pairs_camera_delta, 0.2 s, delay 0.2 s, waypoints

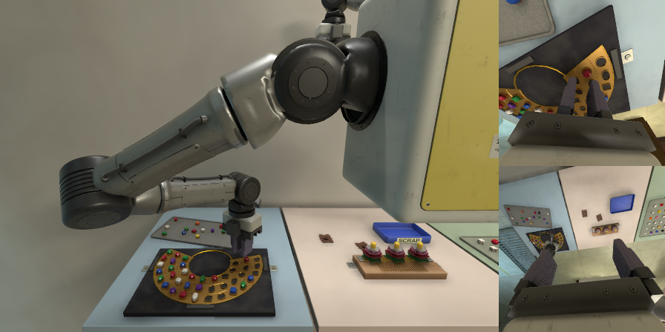R 254 -329 814, -1 97 25, 100 0 2, 94. L -20 222 704, 0 97 25, 82 15 -56, 21. Camera 456, 1 -97 -25

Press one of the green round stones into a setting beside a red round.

R: position x=+0 y=+0 z=+0 | L: position x=-40 y=-26 z=+97 rotation rx=+0.2 ry=+1.1 rz=+0.0
